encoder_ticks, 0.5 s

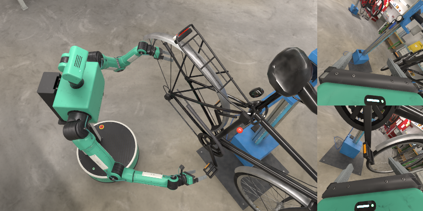R joints 27 20 -4 63 -108 37 -109, 804 -348 844, 84 39 -37, 53 -44 72, 110. L joints 11 32 15 133 -147 75 41, 577 393 1151, 93 -5 -36, 14 -87 48, 110. Torso joints 706. Camera 605 -787 2567, -5 48 -87, 100 6 -3
2355,2281,1997,2765,820,2467,808,110,2173,2415,2214,3557,374,2899,2520,110,706

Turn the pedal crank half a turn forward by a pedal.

2441,2227,2007,2602,865,2450,679,74,2172,2415,2214,3557,373,2898,2519,110,707
